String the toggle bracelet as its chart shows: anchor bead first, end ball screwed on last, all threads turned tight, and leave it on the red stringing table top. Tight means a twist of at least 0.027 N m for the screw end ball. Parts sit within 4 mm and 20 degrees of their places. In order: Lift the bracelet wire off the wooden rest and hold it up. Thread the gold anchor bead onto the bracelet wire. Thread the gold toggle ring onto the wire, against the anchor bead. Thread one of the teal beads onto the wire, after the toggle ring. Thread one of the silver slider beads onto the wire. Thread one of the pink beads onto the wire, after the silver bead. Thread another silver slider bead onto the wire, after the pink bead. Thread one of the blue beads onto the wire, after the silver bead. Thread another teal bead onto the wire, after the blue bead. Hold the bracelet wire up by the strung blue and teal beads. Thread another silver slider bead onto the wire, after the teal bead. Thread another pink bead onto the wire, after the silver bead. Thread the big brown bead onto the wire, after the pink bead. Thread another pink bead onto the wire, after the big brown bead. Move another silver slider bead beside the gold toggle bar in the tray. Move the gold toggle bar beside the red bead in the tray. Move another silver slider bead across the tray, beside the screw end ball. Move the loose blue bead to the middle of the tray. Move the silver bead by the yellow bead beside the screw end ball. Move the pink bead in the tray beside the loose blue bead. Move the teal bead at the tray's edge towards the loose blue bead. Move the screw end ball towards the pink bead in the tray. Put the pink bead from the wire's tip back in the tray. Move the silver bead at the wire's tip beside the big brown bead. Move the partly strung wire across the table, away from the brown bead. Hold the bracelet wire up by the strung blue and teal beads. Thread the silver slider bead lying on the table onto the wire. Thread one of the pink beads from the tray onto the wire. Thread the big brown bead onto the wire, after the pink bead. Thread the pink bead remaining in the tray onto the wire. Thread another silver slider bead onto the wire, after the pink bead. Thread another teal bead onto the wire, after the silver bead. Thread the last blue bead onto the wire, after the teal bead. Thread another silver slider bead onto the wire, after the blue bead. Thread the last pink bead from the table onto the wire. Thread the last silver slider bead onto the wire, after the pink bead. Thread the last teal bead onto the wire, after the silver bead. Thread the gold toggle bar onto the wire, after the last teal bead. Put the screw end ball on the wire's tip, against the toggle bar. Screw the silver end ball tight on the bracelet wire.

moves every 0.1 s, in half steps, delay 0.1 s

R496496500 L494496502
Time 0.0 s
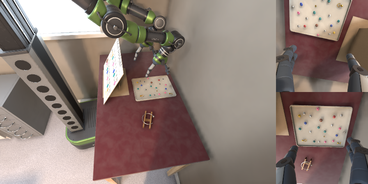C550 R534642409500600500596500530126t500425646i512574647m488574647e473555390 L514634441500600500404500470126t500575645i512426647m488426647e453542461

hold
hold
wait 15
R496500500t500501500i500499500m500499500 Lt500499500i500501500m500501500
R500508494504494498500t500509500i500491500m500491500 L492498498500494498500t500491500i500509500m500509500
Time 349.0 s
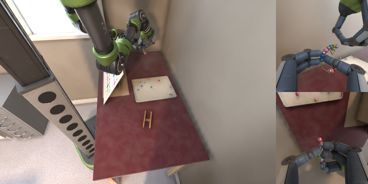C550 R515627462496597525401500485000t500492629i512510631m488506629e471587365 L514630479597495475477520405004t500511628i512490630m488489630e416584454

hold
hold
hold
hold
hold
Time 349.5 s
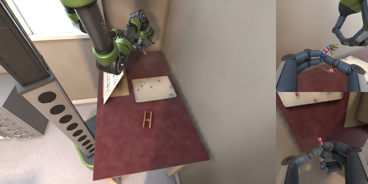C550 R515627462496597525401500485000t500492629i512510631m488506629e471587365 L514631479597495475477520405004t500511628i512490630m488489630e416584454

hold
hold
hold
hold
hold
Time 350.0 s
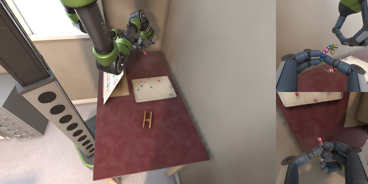C550 R515627462496597525401500485000t500492629i512510631m488506629e471587365 L514631479597495475477520405004t500511628i512490630m488489630e416584454

hold
hold
hold
hold
hold
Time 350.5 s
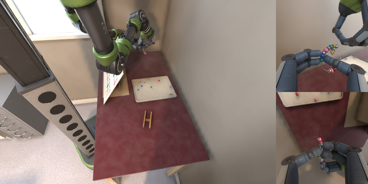C550 R515627462496597525401500485000t500492629i512510631m488506629e471587365 L514631479597495475477520405004t500511628i512490630m488489630e416584454

R503498497503494503500
R508500496507490505500 Lt500497498m500505497
R517508495512482507500
R523518496518476509500
R523522496518476509500
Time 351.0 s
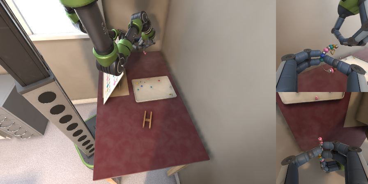C550 R516627462492596528402498479000t500492629i512510631m488506629e471588363 L514631479597495475477520405005t500511628i512490630m488490630e416584454

R516518497516480508500
R509510499
hold
R501502498
hold
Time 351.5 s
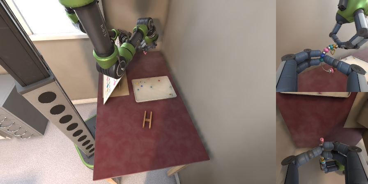C550 R518630462485593534405496469000t500492629i512510631m488506629e472588360 L514630479597495475477520405005t500511628i512490630m488490630e416584454

hold
hold
hold
hold
hold
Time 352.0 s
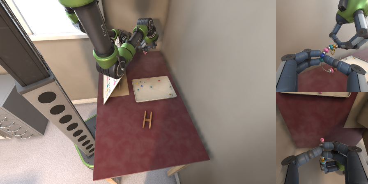C550 R519630462485593535405496468000t500492629i512510631m488506629e472588360 L514631479597495475477520405005t500511628i512490630m488490630e416584454

hold
hold
hold
hold
hold
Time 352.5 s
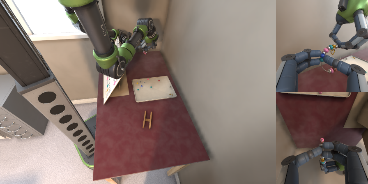C550 R519630462485593535405496468000t500492629i512510631m488506629e472588360 L514631479597495475477520405005t500511628i512490630m488490630e416584454

hold
hold
hold
hold
Lt500497500
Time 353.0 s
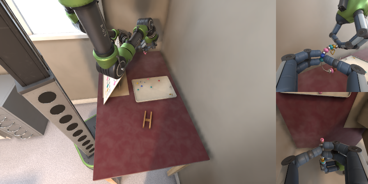C550 R519630462485593535405496468000t500492629i512510631m488506629e472588360 L514630479597495475477520405005t500511628i512490630m488490630e416584454

hold
hold
hold
hold
hold
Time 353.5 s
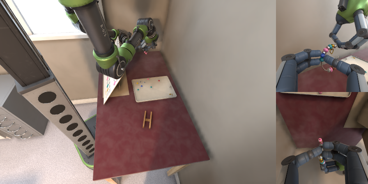C550 R519630462485593535405496468000t500492629i512510631m488506629e472588360 L514631479597495475477520405005t500512629i512490630m488490630e416584454

hold
hold
hold
hold
hold
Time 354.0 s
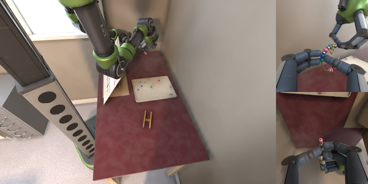C550 R519630462485593535405496468000t500492629i512510631m488506629e472588360 L514631479597495475477520405005t500512629i512490630m488490630e416584454

hold
hold
Lt500496497
hold
hold
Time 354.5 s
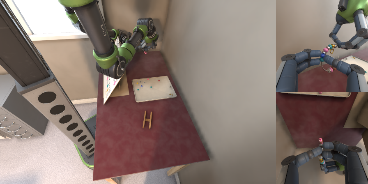C550 R519630462485593535405496468000t500492629i512510631m488506629e472588360 L514630479597495475477520405005t500512628i512490630m488490630e416584454

hold
hold
hold
hold
hold
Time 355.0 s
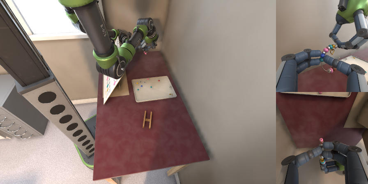C550 R519630462485593535405496468000t500492629i512510631m488506629e472588360 L514631479597495475477520405004t500511628i512490630m488490630e416584454

hold
hold
hold
hold
hold
